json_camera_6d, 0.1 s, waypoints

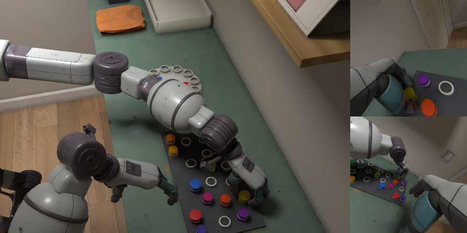R -84 207 971, 0 67 74, 100 -4 4, 119, tips 21 -14 152, 30 130 154, 6 130 155. L 218 247 1179, 0 67 74, -90 -33 30, 35, tips 22 -30 153, 34 -86 154, 9 -85 154. Base. Camera 1088, 0 -67 -74
{"right": {"position": [-0.084, 0.207, 0.971], "rotation": [-0.057, -0.743, 0.667, 0.998, -0.040, 0.041], "gripper": 0.119, "thumb": [0.021, -0.014, 0.152], "index": [0.030, 0.130, 0.154], "middle": [0.006, 0.130, 0.155]}, "left": {"position": [0.218, 0.247, 1.179], "rotation": [-0.446, 0.665, -0.599, -0.895, -0.334, 0.295], "gripper": 0.035, "thumb": [0.022, -0.030, 0.153], "index": [0.034, -0.086, 0.154], "middle": [0.009, -0.085, 0.154]}, "base": [0.000, 0.000, 0.000]}

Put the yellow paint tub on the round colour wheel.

{"right": {"position": [-0.084, 0.206, 0.971], "rotation": [-0.057, -0.743, 0.667, 0.998, -0.040, 0.041], "gripper": 0.119, "thumb": [0.021, -0.014, 0.152], "index": [0.030, 0.130, 0.154], "middle": [0.006, 0.130, 0.155]}, "left": {"position": [0.218, 0.247, 1.179], "rotation": [-0.438, 0.673, -0.596, -0.899, -0.328, 0.291], "gripper": 0.027, "thumb": [0.021, -0.034, 0.153], "index": [0.034, -0.081, 0.154], "middle": [0.009, -0.081, 0.154]}, "base": [0.000, 0.000, 0.000]}
